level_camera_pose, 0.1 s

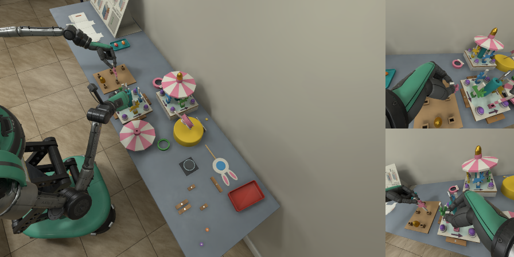R -253 805 622, -39 61 69, 87 1 49, 0, tips 15 40 124, 16 56 125, 6 44 63, -10 42 57, -22 41 51. L -303 814 805, 42 73 -54, -78 -1 -63, 0, tips 15 -38 124, 17 -54 125, 7 -45 63, -10 -42 57, -22 -42 51. Base. Camera 950, 11 86 49, 99 -13 0
R437701405461561569587501549000t500500500i500500500m500500500r500500500l500500500 L424703451542573446422499437000t500500500i500500500m500500500r500500500l500500500 B500500500

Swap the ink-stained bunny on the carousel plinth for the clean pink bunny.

R438696404460561569587500550000t501512496i502490496m500501499r500501499l500501500 L424700450542573446422499437000t502490497i501510497r499499499
